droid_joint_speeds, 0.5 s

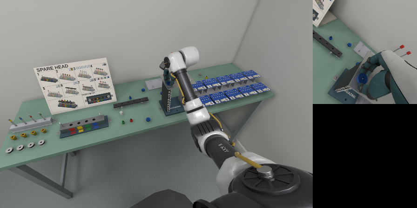R joints 39 25 87 23 -89 2, 587 -399 243, 0 0 -100, 100 -7 0, 19, tips 13 29 124, 24 63 125, 6 63 124, -10 40 60, -21 39 54. Torso joints 413. Base. Head -28 45. Camera 67 -43 713, 62 -33 -71, -47 -88 0

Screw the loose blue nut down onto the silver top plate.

[0.06, -0.27, -0.11, -0.80, -0.09, 0.72, 0.96, 0.005, 0.020, -0.014, -0.002, -0.011, -0.004, -0.001, -0.009, -0.004, -0.002, 0.003, -0.004, -0.001, 0.004, -0.005, 0.000, 0.000, 0.000, 0.000, 0.00, 0.00]
